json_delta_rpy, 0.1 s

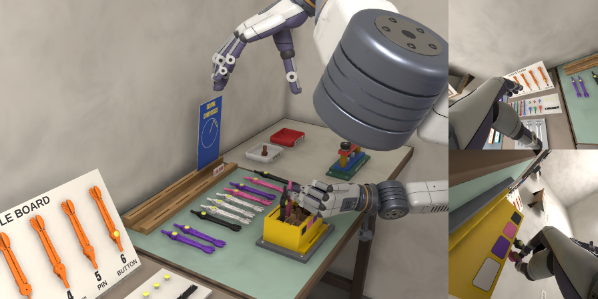R 453 -229 124, 94 -30 14, 31 95 1, 0, tips 15 36 124, 16 57 127, 6 45 63, -10 43 57, -21 41 52. L 522 20 432, 0 0 -100, -100 0 0, 96, tips 15 12 123, 21 -106 124, 4 -106 125, -13 -107 122, -28 -104 102. Base. Camera 444 787 643, 15 -91 -39, -98 -18 4

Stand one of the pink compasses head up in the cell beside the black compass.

{"right": {"grip": 0.01, "thumb": {"thumb_x": -1.1, "thumb_y": -2.0, "thumb_z": 0.0}, "index": {"index_x": 0.0, "index_y": 3.5, "index_z": 0.2}}}
